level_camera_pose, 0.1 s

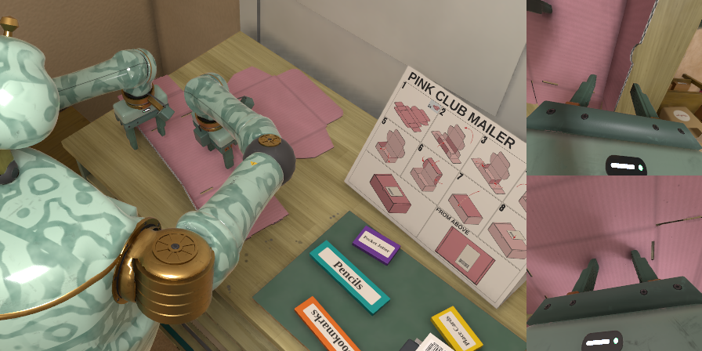R -100 1102 958, 8 99 7, 61 0 -79, 59. L -267 1064 977, -1 100 0, -80 0 -60, 62. Base. Camera 1118, 0 78 63, 100 0 0
R475776489508599507561500421059 L433766494499600500420500440062 B500500500

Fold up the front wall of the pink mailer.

R475780488507600506562501421059 L433768495499600500420500440062
